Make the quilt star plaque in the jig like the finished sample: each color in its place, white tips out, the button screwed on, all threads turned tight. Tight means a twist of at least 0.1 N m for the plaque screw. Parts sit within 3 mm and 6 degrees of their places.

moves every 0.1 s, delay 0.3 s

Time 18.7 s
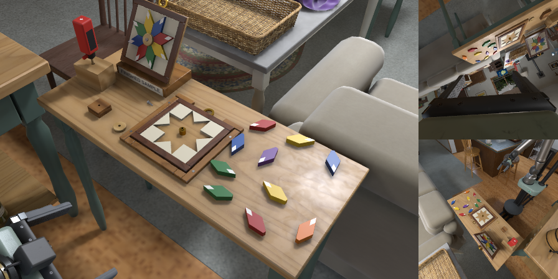C547 R453632323552551568438468572110e359537292

hold
B503500500
B512500500
B523500500
B535500500
B544500500
B552500500
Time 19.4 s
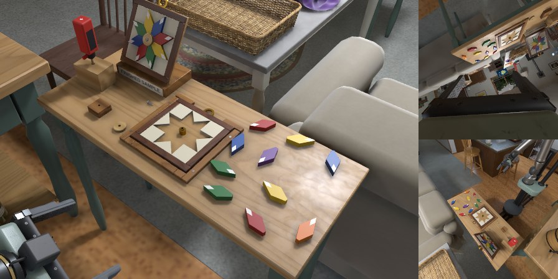C547 R456632326552551568438468572110e363537296

B558500500
B562501500
B564501500
B564500500
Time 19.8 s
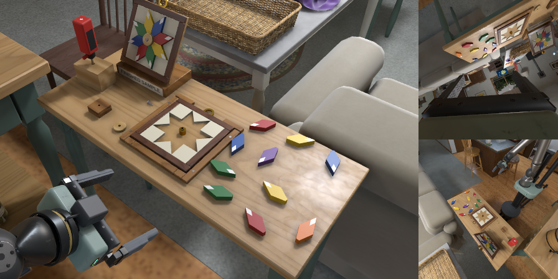C547 R470632344552551568438468572110e377537313

B560500500
B556500500
B550500500
B542500500
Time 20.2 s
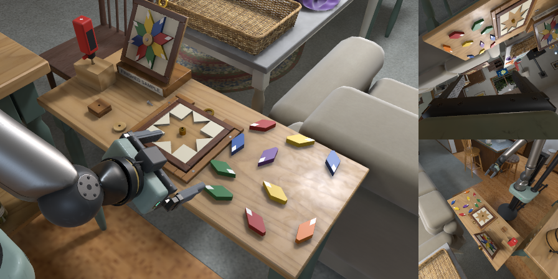C547 R489632366552551568438468572110e395537335

B532500500
B521500500
B510500500
hold
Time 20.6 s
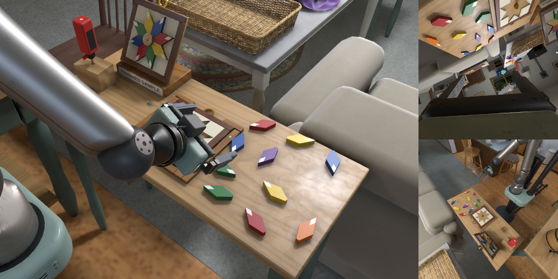C547 R501632381552552568438468572110e408537350

hold
hold
hold
R503504506495497497460
